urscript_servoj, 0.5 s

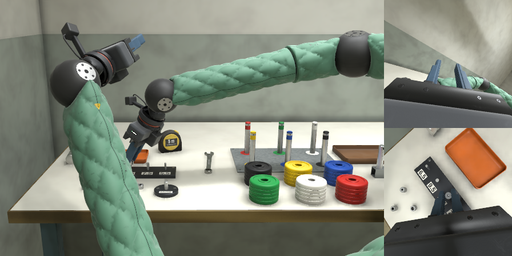R joints 93 3 -105 65 78 -54 -137, 988 221 46, 45 22 -87, 44 -90 0, 16. L joints 38 22 3 102 -80 57 -20, 858 278 362, 47 -84 29, -87 -37 33, 34. Torso joints 563. Camera 80 727 421, 75 -60 -27, -62 -78 0
servoj([1.6252, 0.0566, -1.8264, 1.1385, 1.3648, -0.9437, -2.3895]) # right
rq_move(218) # right
servoj([0.6714, 0.3915, 0.0551, 1.7887, -1.3923, 0.9969, -0.3476]) # left
rq_move(176) # left
set_torso([0.563])

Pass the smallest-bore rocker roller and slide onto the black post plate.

servoj([1.6175, 0.0559, -1.8284, 1.1363, 1.3582, -0.9398, -2.3879]) # right
rq_move(234) # right
